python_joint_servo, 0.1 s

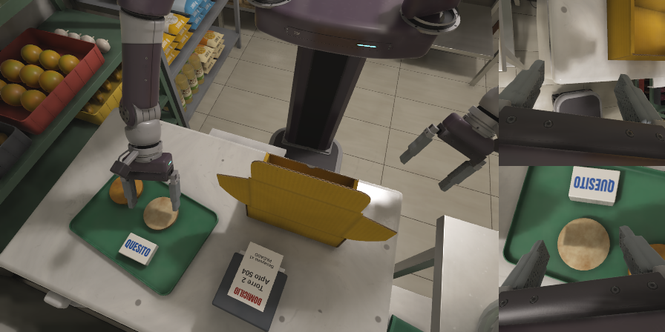R joints 20 55 24 74 98 18 53, 605 -316 65, 55 12 -82, 22 -97 0, 94. L joints 35 18 46 112 101 36 35, 380 258 127, 47 -37 -80, -25 -93 28, 94. Torso joints 811. Base. Camera 770 -11 682, -46 -17 -87, -30 95 -3
right.servo_j([0.353, 0.952, 0.411, 1.300, 1.715, 0.315, 0.925])
right.gripper.move(0.094)
left.servo_j([0.615, 0.308, 0.805, 1.953, 1.763, 0.621, 0.608])
left.gripper.move(0.094)
torso.move(0.811)
base.move(0.000, 0.000, 0.000)

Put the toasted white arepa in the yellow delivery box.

right.servo_j([0.345, 0.984, 0.415, 1.266, 1.729, 0.312, 0.917])
left.servo_j([0.615, 0.309, 0.804, 1.952, 1.763, 0.620, 0.609])
